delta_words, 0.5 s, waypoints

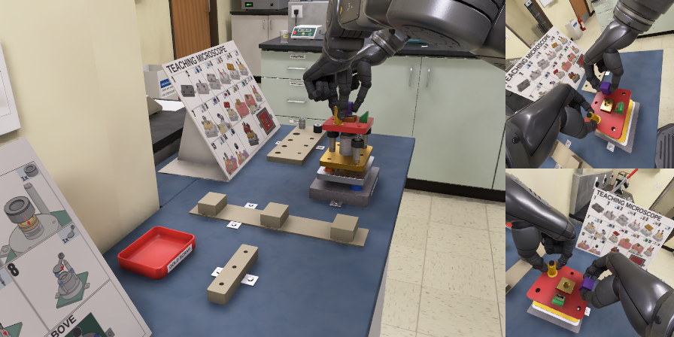R 199 263 946, -13 95 -30, -92 0 40, 18, tips 16 29 124, 24 62 125, 6 62 125, -10 43 57, -22 41 51. L 165 252 871, 17 98 5, 38 -2 -93, 4, tips 12 -32 124, 16 -57 126, 7 -45 64, -10 -43 57, -22 -42 52. Base. Camera 439, -1 40 92, 100 2 0

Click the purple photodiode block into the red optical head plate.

R down 1 near 1 tipaway 0 close 15t501508498i500497499m501496499r500501499l500500501 L left 4 down 5 near 1 tipaway 0 close 4t501492498i501509497m500500499r500500500l500500500 B500500500
